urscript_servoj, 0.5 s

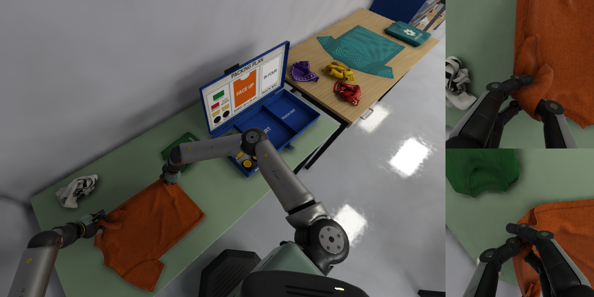R joints 96 17 -112 78 -53 -1 -28, 674 -33 103, 30 20 -93, -95 2 -30, 0, tips 0 2 142, 23 -12 140, 0 18 150, -23 -6 142. L joints 95 49 -110 80 -51 9 122, 677 306 108, 31 -25 -92, -95 -1 -31, 0, tips 0 0 141, 23 12 140, 0 -12 151, -23 12 140. Torso joints 741. Base. Camera 203 31 1053, 39 -35 -85, -64 -77 3
servoj([1.6708, 0.2943, -1.9502, 1.3615, -0.9237, -0.0164, -0.4811]) # right
rq_move(255) # right
set_thumb([0.000, 0.002, 0.142]) # right
set_index([0.023, -0.012, 0.140]) # right
set_middle([0.000, 0.018, 0.150]) # right
set_ring([-0.023, -0.006, 0.142]) # right
servoj([1.6623, 0.8583, -1.9253, 1.4004, -0.8914, 0.1484, 2.1370]) # left
rq_move(255) # left
set_thumb([0.000, 0.000, 0.141]) # left
set_index([0.023, 0.012, 0.140]) # left
set_middle([0.000, -0.012, 0.151]) # left
set_ring([-0.023, 0.012, 0.140]) # left
set_torso([0.741])
set_base([0.000, 0.000, 0.0000])

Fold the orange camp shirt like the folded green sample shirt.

servoj([1.6510, 0.2776, -1.9586, 1.3124, -0.9068, -0.0074, -0.5054]) # right
set_thumb([0.000, 0.022, 0.130]) # right
set_middle([0.000, -0.008, 0.139]) # right
set_ring([-0.023, -0.008, 0.141]) # right
servoj([1.6388, 0.8343, -1.9266, 1.3538, -0.8743, 0.1565, 2.1218]) # left
set_thumb([0.000, -0.014, 0.132]) # left
set_index([0.023, 0.013, 0.140]) # left
set_middle([0.000, 0.014, 0.139]) # left
set_ring([-0.023, 0.013, 0.140]) # left
